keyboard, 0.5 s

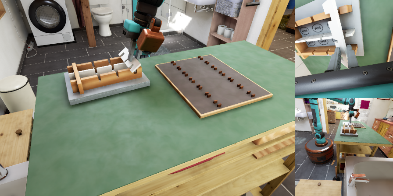R -50 299 620, -28 95 -13, 87 31 39, 16. Base. Camera 1253, 0 62 79, 100 0 0

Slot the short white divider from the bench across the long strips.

> a8 r7 s4 i3 l6 x4
